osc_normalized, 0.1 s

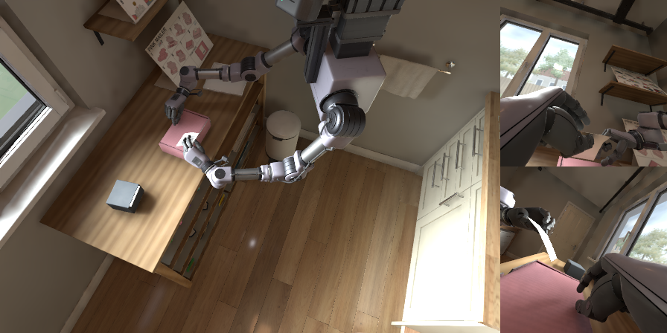R 686 -163 94, 24 56 -79, 52 62 59, 2, tips 12 35 124, 22 60 125, 5 44 74, -11 40 66, -27 37 59. L 594 6 173, 22 -95 -22, -69 1 -72, 16, tips 15 -31 124, 22 -62 125, 5 -62 125, -11 -40 66, -27 -38 59. Base. Camera 399 761 1286, -4 -47 -88, -99 12 -2

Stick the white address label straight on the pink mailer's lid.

[-0.058, 0.009, -0.003, 0.000, 0.000, 0.000, 0.57, 0.002, -0.008, -0.002, 0.000, 0.000, 0.000, 0.000, 0.000, 0.000, 0.000, 0.000, 0.000, 0.000, 0.000, 0.000, 0.000, 0.000, 0.000, 0.000, 0.000, 0.000, 0.66, 0.000, 0.000, 0.000, 0.000, 0.000, 0.000, 0.000, 0.000, 0.000, 0.000, 0.000, 0.000, 0.000, 0.000, 0.000, 0.000, 0.000, 0.000]
